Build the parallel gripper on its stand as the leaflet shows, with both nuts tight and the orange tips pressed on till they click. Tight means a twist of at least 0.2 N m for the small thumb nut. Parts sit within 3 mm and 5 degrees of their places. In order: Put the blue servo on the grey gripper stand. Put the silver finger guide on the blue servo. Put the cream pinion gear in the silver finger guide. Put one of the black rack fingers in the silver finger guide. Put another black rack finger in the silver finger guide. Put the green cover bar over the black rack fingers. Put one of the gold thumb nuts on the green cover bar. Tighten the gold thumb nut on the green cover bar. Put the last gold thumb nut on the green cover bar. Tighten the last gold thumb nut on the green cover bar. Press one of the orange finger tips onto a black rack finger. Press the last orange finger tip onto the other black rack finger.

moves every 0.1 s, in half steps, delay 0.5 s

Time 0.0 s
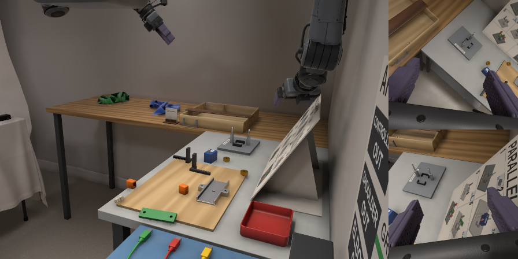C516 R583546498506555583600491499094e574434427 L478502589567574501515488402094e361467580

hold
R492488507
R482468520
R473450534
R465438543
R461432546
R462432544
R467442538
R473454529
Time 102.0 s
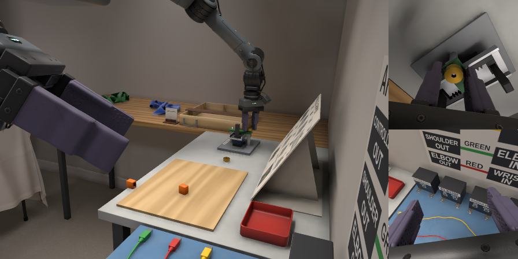C516 R485522317583555507515491401094e409412302 L562589560500600500414500448034e506470549

L500500500500394500500
L500500500500394500500
L500500500500392500500
L501500498500392500500
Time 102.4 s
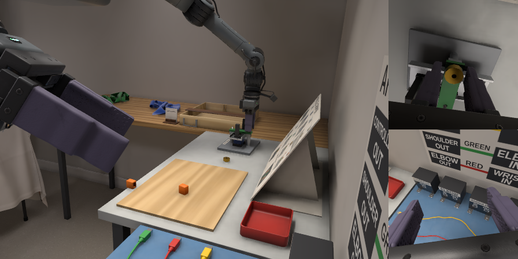C516 R485522317583555507515491401094e409412302 L562589561500600500480500402034e504473549

L500502500499394502500
L500500500500394500500
L498500499500392500500
L497500501500392500500
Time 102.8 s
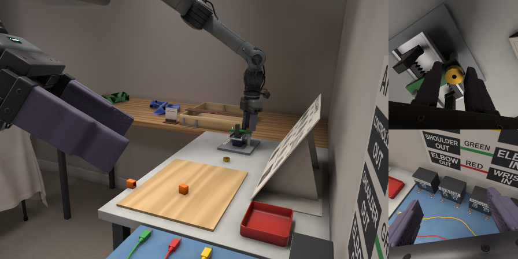C516 R485522317583555507515491401094e409412302 L562589561500600500566500425034e503477549

L501500498500392500500
L501500498500392500500
L500500500500394500500
L499500502500394500500
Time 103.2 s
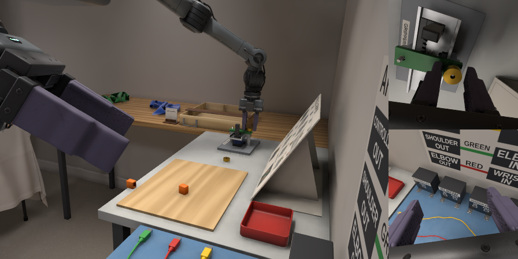C516 R485522317583555508515491401094e409412302 L562589561500600500600500497034e502480548

L500500500500392500500
L500502500500392500500
L500500500500394500500
L500500500500394500500
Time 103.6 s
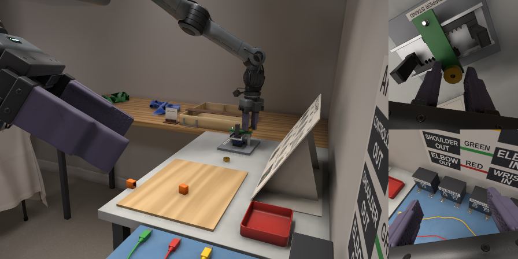C516 R485522317583555507515491401094e409412302 L562589561500600500577500564034e500482547

L500500500498392499500
L500500500498392499500
L500500500500392500500e496504500
L501500498500392500500
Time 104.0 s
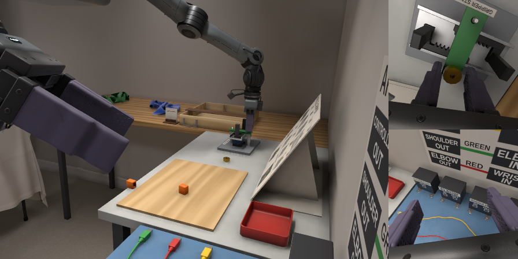C516 R485522317583555507515491401094e409412302 L562589561500600500506500600034e499485546

L503500499500394500500
L499500502500394500500
L500500500500392500500
L500500500500394500500
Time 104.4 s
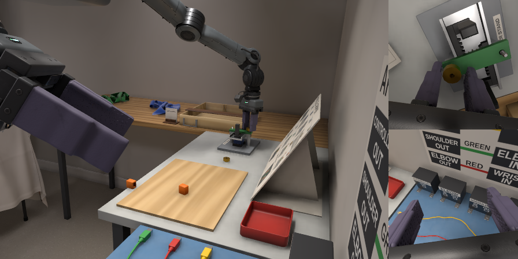C516 R485522317583555508515491401094e409412302 L562589561500600500430500572034e497486546

L500502500500410500500
L500500500500430500500e485522495
L501500498500442500500
L501500498500444500500
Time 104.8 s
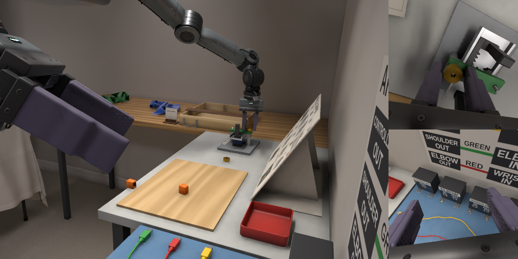C516 R485522317583555508515491401094e409412302 L562589561500600500401500488034e495489546

L503500499501436498500
L497502501500428500500
L497504503500420500500
L501500503502408501500
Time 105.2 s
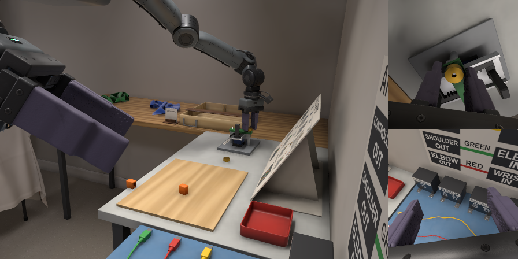C516 R485522317583555507515491401094e409412302 L563589560500600500421500439034e492493545

L498500499502398501500
L499500497502394501500
L503500499502406501500
L504498500503448499500
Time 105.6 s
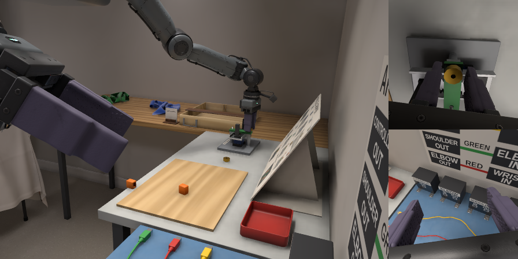C516 R485522317583555507515491401094e409412302 L563589561501600499459500409034e485506535

hold
L502500501503500499500
L503500499502500501466
hold
